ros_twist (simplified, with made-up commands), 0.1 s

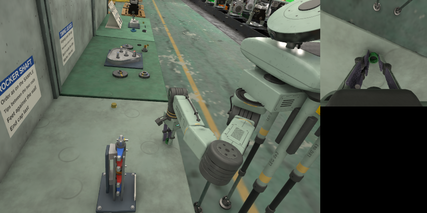R 480 -131 21, 0 0 -100, -17 99 0, 24. Base. Camera 833 528 689, -33 -77 -55, -94 31 13

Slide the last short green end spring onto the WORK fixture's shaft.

twist: {linear: {x: 0.001, y: 0.000, z: 0.069}, angular: {x: 0.00, y: 0.00, z: 0.00}}
gripper: {position: 0.000}
cmd_vel: {linear: {x: 0.000, y: 0.000}, angular: {z: 0.00}}
